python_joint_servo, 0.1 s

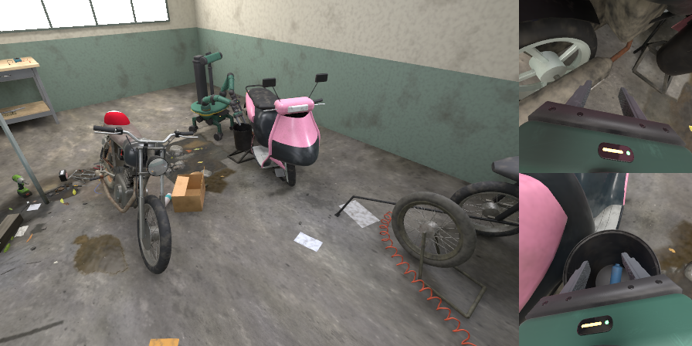R joints 29 60 37 42 137 -43 16, 795 -417 463, 64 -20 -74, -27 -96 2, 70. L joints 7 26 53 107 124 -47 76, 508 -41 432, 47 0 -88, 0 -100 0, 61. Torso joints 28. Base. Camera 2472 -2918 1786, -41 72 -56, 86 50 1
right.servo_j([0.508, 1.046, 0.639, 0.737, 2.393, -0.753, 0.273])
right.gripper.move(0.070)
left.servo_j([0.117, 0.451, 0.925, 1.876, 2.156, -0.821, 1.333])
left.gripper.move(0.061)
torso.move(0.028)
base.move(0.000, 0.000, 0.000)

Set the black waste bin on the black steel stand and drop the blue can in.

right.servo_j([0.520, 0.879, 0.597, 0.912, 2.370, -0.782, 0.424])
